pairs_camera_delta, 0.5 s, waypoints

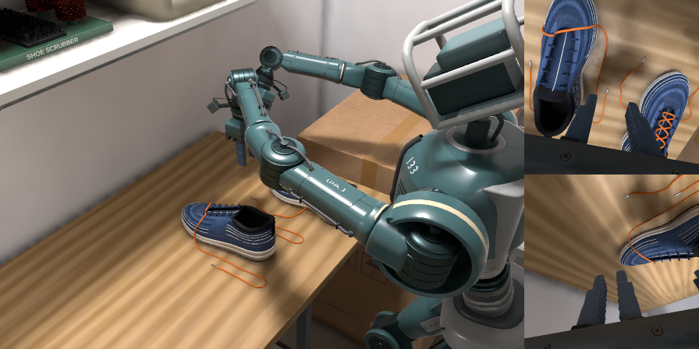R -57 -135 1450, -40 91 11, 60 36 -72, 14. L -38 -46 1315, 3 82 57, 55 -49 67, 36. Base. Camera 919, -3 -82 -57

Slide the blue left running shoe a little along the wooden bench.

R: position x=+0 y=+0 z=+0 rotation rx=+0.1 ry=-0.1 rz=-0.1 | L: position x=+8 y=+58 z=-49 rotation rx=-0.1 ry=-0.3 rz=+0.4 grip=-26 | base forward=+0 left=+0 turn_left=+0.0
